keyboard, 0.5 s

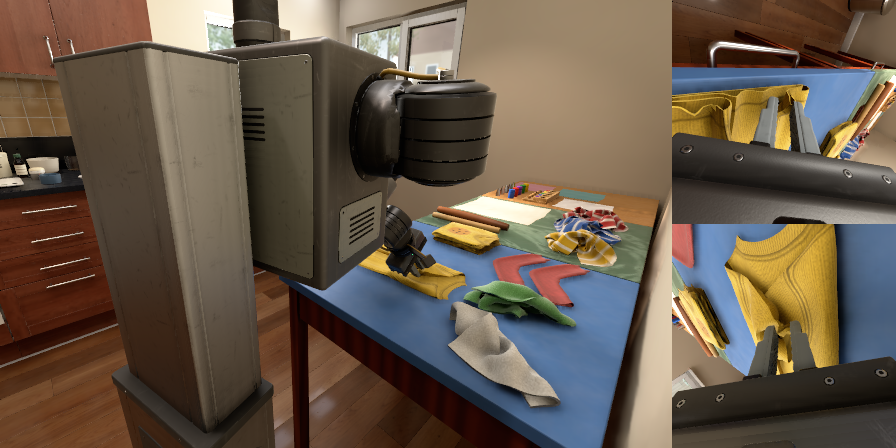R 227 387 758, 49 74 46, -53 67 -52, 16. L 80 396 998, 48 75 46, 54 -67 52, 16. Base. Camera 1266, 1 33 94, 100 -2 0

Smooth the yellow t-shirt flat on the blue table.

R> a9 r35 s6 k8 e1 j8 L> a13 r39 s15 k8 j8
